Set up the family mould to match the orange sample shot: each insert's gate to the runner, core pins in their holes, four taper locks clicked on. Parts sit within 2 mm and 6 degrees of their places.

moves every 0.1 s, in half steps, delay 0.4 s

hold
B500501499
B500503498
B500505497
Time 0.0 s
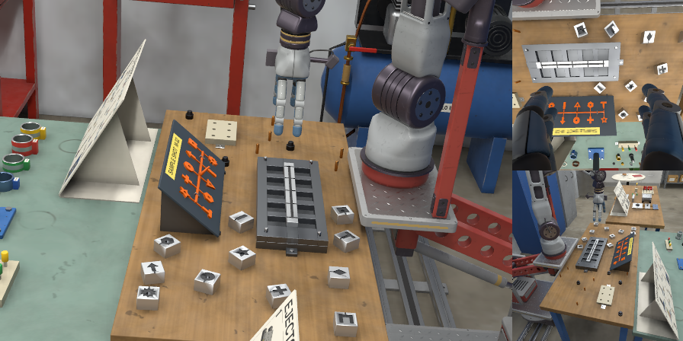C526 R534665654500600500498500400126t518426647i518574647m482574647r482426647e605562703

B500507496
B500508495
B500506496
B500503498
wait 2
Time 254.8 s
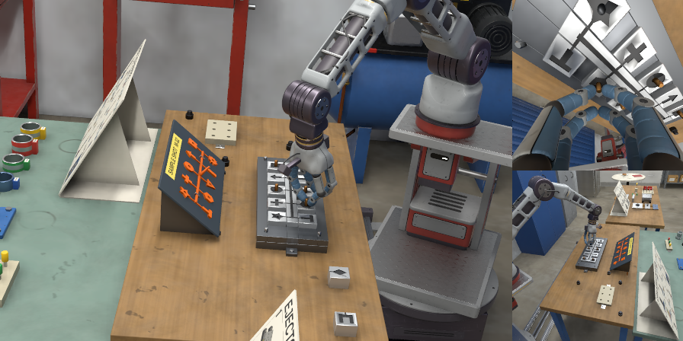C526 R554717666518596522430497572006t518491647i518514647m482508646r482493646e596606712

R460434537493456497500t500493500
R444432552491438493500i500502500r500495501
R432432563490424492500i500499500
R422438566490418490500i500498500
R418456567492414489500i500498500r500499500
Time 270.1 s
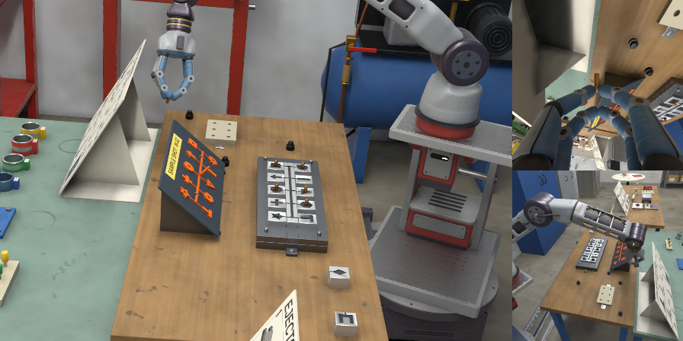C526 R470691733495588453597515518002t518490647i518509647m482507646r482494646e564609770

R515502504496498499500
R540502507489494496500
R567508513482492491500
R596524518473490486500
R615546520468486481500
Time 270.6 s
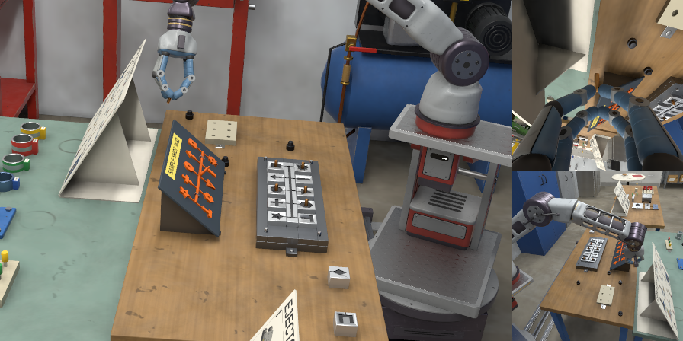C526 R471691733496588453597515518002t518490647i518509647m482507646r482494646e564609770

R628562522466484480500
R632572524464484480500
R632578524464484480500
R625580521466486480500
R605574518470488481500
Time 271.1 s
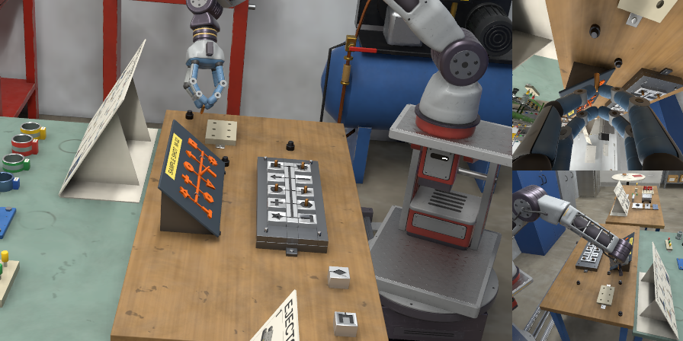C526 R494697737510576435597508525002t518490647i518509647m482507646r482494646e569601776

R582560514477490486500
R550540509486492490500
R525522504
R509510503498498498500
hold
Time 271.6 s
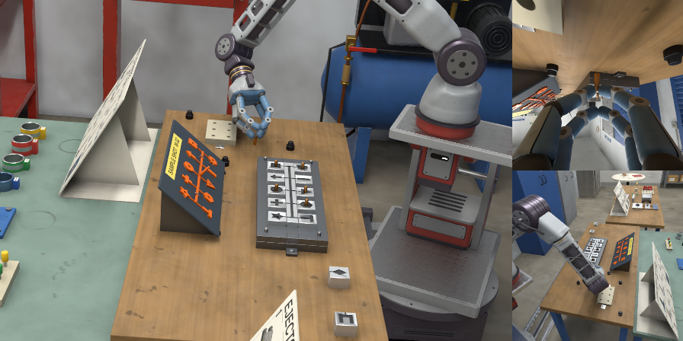C526 R527716742529550419594501534002t518490647i518509647m482507646r482494646e566607786

hold
hold
hold
R500502500
R500506500502500500500
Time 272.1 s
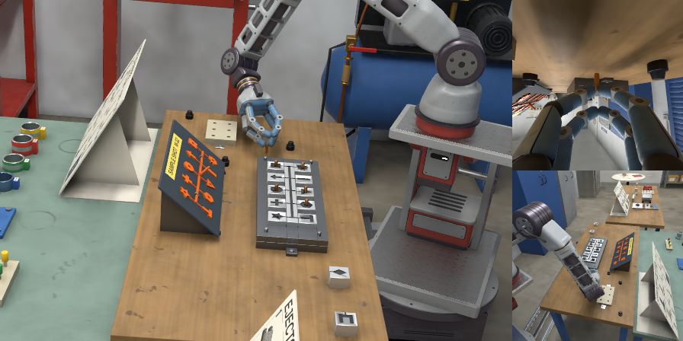C526 R532720742533545417593500537002t518490647i518509647m482507646r482494646e563612788

R500506500
R500504500
R500504500
R500504500
R500504500
hold
R500502500
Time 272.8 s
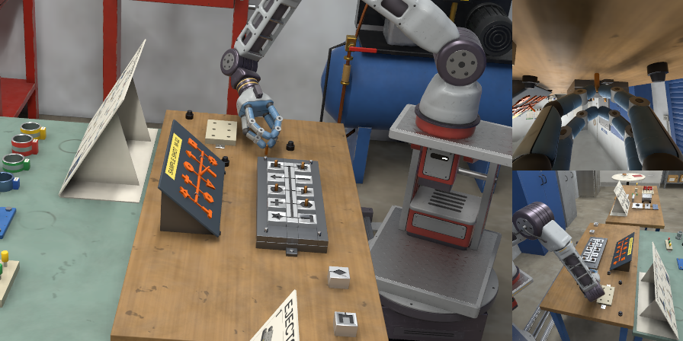C526 R532721742533546417593499537002t518490647i518509647m482507646r482494646e562612788

R500502500
R500504500
R500500500
hold
hold
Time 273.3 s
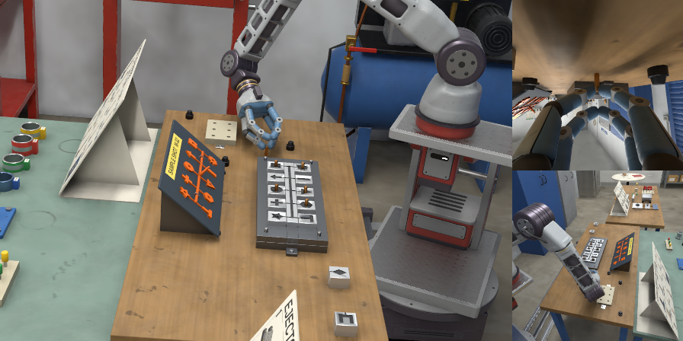C526 R532722742533546417593499537002t518490647i518509647m482507646r482494646e562613788

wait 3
Rt500504498i500495498m500496498r500504498
R500498500t500501499i500498499m500499499r500501499
Rt500499500i500501500m500501500r500499500
hold
Rt500499500i500501500m500501500r500499500
Rt500499500i500501500m500501500r500499500
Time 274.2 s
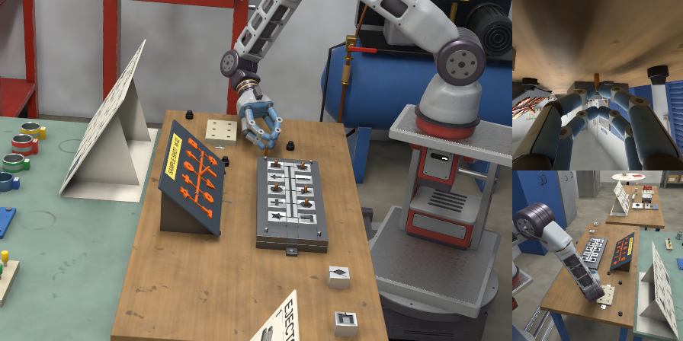C526 R532722742533546417593499537003t518490646i518509647m482507646r482494646e562613788

R500496500502500502500t500497500i500503500m500503500r500497500
R500488498505500503500t500494500i500506500m500508500r500491500
R502476498513502506500t500491500i500509499m500511500r500488500
R503468495524504508500t500489500i500511499m500513500r500487500
R505470491535504512500i500509500m500510501r500490501
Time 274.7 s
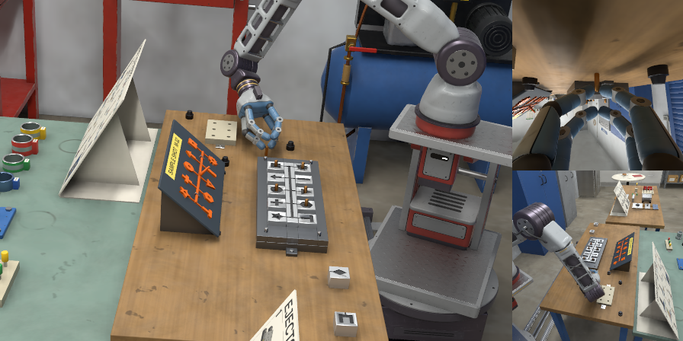C526 R532721742533546417593499537006t518488646i518511647m482508646r482493646e562613788

R504480489541504515500t500496500
R504490489546504516500
R504498489547506516500r500498500
R504502489547506514500
R503502491545506514500
